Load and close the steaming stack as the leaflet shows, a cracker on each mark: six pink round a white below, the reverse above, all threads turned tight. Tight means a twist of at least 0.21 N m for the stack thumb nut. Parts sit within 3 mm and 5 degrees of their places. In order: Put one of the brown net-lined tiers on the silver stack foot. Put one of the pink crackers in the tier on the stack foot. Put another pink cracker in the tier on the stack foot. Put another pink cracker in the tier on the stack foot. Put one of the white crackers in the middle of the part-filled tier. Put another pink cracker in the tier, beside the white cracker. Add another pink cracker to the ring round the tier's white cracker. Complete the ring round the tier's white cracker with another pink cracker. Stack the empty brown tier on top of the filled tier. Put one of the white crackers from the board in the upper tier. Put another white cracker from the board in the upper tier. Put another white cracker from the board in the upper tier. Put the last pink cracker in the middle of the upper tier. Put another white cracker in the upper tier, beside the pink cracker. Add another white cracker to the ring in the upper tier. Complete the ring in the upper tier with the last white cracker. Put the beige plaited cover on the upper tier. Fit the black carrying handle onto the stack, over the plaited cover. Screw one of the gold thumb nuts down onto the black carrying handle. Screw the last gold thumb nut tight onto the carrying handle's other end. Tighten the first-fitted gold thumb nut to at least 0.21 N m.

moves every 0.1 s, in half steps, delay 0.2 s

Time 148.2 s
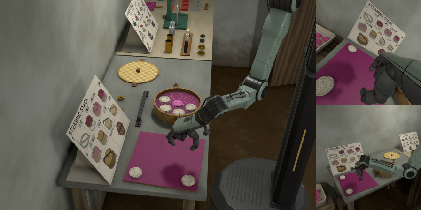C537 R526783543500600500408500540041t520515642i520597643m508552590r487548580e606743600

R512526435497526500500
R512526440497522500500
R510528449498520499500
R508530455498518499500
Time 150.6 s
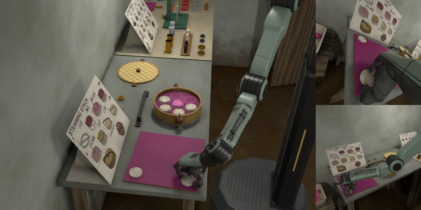C537 R531803519500600500427500568031t521521633i521591634m508552585r487548576e597724574

R503488513500502500500i501494499m500500496r500501497
R503468525
R502464545500502500500m500500496r500501497
R505470563500504500500
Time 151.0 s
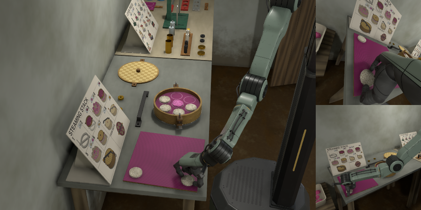C537 R531802521500600500427500569031t520521632i522591633m508552580r487549572e599728578

R506474572t501506499m500501498r500501497
R505474579503504500500
R505472589503506500500m500502499r500501498
R506470598500506500500
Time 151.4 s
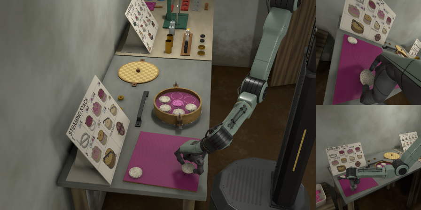C537 R532795533500600499429501570031t520521632i522591633m508552577r487550569e602736588

R506470603500506500500
R505472608503506500500
R505474608503506500500
R506476606503508500500
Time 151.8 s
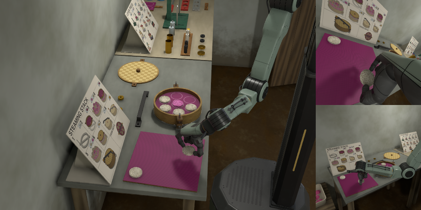C537 R533789553500600499432501573032t521521632i522591633m508554576r487551567e608745603

R506478606503508500500
R507480609503506500500
R507482609503506500500
R507484609503508500500
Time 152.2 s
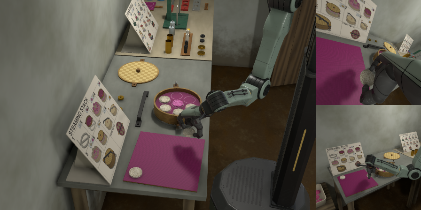C537 R535784577500600499435501576032t521521632i522590633m508554576r487551567e614751617

R507488609503508500500
R507490609502506501500
R506492610502506501500
R506494610503508500500
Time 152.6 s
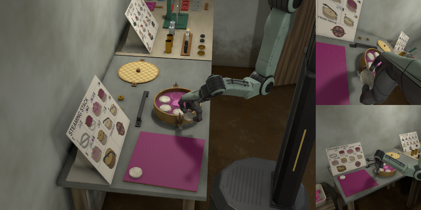C537 R537780600500600499439501579032t521521632i522590633m508554576r487551567e622754629

R507496609503508500500
R507498609502506501500
R507502609502506501500
R506516603503506500500
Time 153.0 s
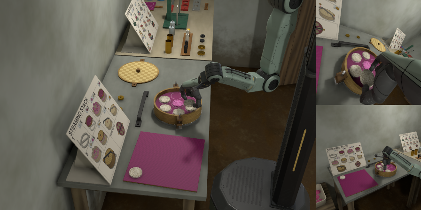C537 R538779627501600499443501582032t521521632i522590633m508554576r487551567e633755638

R505534592504506501500
R503546562503504503500
R502550530
R500536510502502501500
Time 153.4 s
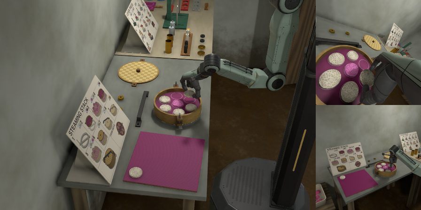C537 R540784648501600499447501585032t521521632i522590633m508554576r487551567e640754639

hold
hold
R500500500502500501500
hold
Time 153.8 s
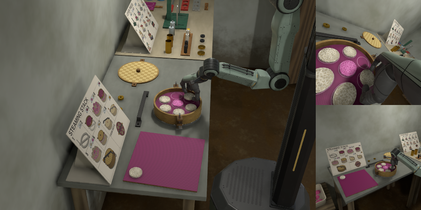C537 R540790650500600499447501585032t521521632i522590633m508554576r487551567e642754639

hold
R500508500
R503520500
R503522500
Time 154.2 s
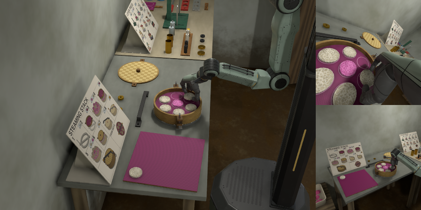C537 R540790650500600500447500585032t521521632i522590633m508554576r487551567e642754639

R502516501t501506499i500496499r500501500
Rt501502500i500498500
R500500500t500500501i500500501r500499500
R500494500t499499501i500500501r500499500
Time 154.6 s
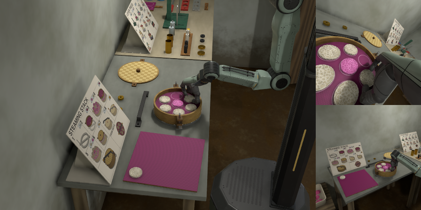C537 R540794650500600500447500585032t521521632i522591633m508554576r487551567e643754639

R500492500t498499502i500501502
R500494500i500501503
R500496500t499499503i500501504
Ri499502503m500499506r500499505
